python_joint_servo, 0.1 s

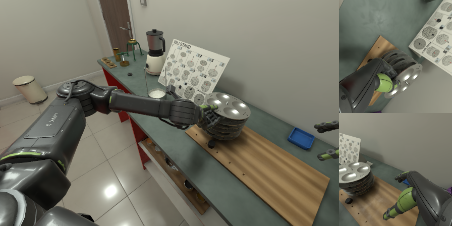R joints 103 87 -93 123 80 -51 69, 459 -289 223, 16 54 -83, 96 -27 1, 96, tips 15 -11 123, 24 103 125, 6 104 126, -10 40 66, -22 39 60. L joints 84 34 -92 116 -144 61 50, 550 4 177, 79 -62 -4, -12 -22 97, 0, tips 15 -42 124, 19 -54 124, 3 -51 124, -12 -48 121, -27 -51 109. Torso joints 429. Base. Camera 100 27 544, 68 25 -68, 34 -94 0
right.servo_j([1.790, 1.510, -1.623, 2.148, 1.397, -0.885, 1.201])
right.gripper.move(0.096)
right.move_thumb(0.015, -0.011, 0.123)
right.move_index(0.024, 0.103, 0.125)
right.move_middle(0.006, 0.104, 0.126)
right.move_ring(-0.010, 0.040, 0.066)
right.move_little(-0.022, 0.039, 0.060)
left.servo_j([1.468, 0.590, -1.601, 2.018, -2.509, 1.068, 0.877])
left.gripper.move(0.000)
left.move_thumb(0.015, -0.042, 0.124)
left.move_index(0.019, -0.054, 0.124)
left.move_middle(0.003, -0.051, 0.124)
left.move_ring(-0.012, -0.048, 0.121)
left.move_little(-0.027, -0.051, 0.109)
torso.move(0.429)
base.move(0.000, 0.000, 0.000)

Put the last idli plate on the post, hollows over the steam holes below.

right.servo_j([1.794, 1.487, -1.616, 2.187, 1.325, -0.938, 1.320])
right.gripper.move(0.074)
right.move_thumb(0.015, 0.004, 0.124)
right.move_index(0.024, 0.090, 0.126)
right.move_middle(0.006, 0.093, 0.126)
right.move_little(-0.021, 0.039, 0.060)
left.servo_j([1.487, 0.584, -1.597, 2.010, -2.456, 1.079, 0.858])
left.move_thumb(0.014, -0.061, 0.116)
left.move_index(0.020, -0.042, 0.119)
left.move_middle(0.004, -0.045, 0.121)
left.move_ring(-0.012, -0.046, 0.120)
left.move_little(-0.028, -0.052, 0.109)
